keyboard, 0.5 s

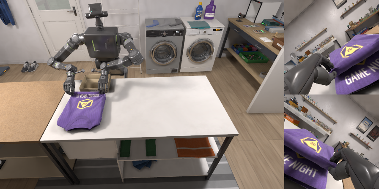R -590 841 1010, 8 88 -47, 3 -47 -88, 4, tips 14 42 122, 22 60 126, 4 61 126, -13 53 122, -27 55 109. L -358 841 1017, -6 88 -47, -3 47 88, 2, tips 20 -41 123, 22 -59 126, 4 -57 125, -13 -53 122, -28 -54 109. Base. Camera 925, -2 65 76, 100 3 0

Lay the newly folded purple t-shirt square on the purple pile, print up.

R> d1 f9 w11 k2 x4 L> f9 w11 k2 x2
